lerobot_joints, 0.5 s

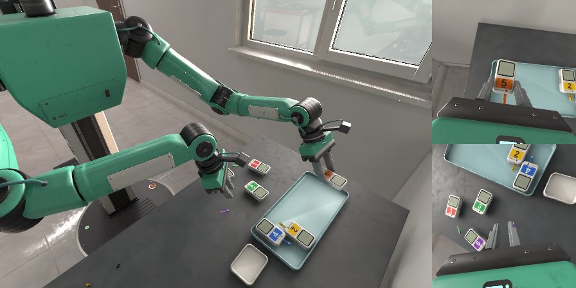R joints 70 2 -80 77 -118 73 39, 626 168 81, 21 30 -93, 58 -80 -13, 19. L joints 43 31 -18 72 -147 75 1, 795 434 78, 56 1 -83, -6 -100 -5, 44. Torso joints 633. Camera 902 -141 589, -57 53 -63, 70 72 -2
{"right_j1.pos": 70.2, "right_j2.pos": 2.0, "right_j3.pos": -80.3, "right_j4.pos": 76.9, "right_j5.pos": -118.3, "right_j6.pos": 72.9, "right_j7.pos": 38.8, "right_grip.pos": 17, "left_j1.pos": 42.9, "left_j2.pos": 31.2, "left_j3.pos": -17.5, "left_j4.pos": 72.2, "left_j5.pos": -146.8, "left_j6.pos": 74.7, "left_j7.pos": 1.2, "left_grip.pos": 40, "t1.pos": 632.6}

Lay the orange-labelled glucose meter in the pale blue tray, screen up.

{"right_j1.pos": 69.7, "right_j2.pos": 4.0, "right_j3.pos": -84.4, "right_j4.pos": 76.2, "right_j5.pos": -117.1, "right_j6.pos": 70.1, "right_j7.pos": 20.1, "right_grip.pos": 17, "left_j1.pos": 42.9, "left_j2.pos": 29.8, "left_j3.pos": -18.2, "left_j4.pos": 68.1, "left_j5.pos": -147.9, "left_j6.pos": 69.4, "left_j7.pos": 3.6, "left_grip.pos": 27, "t1.pos": 632.9}
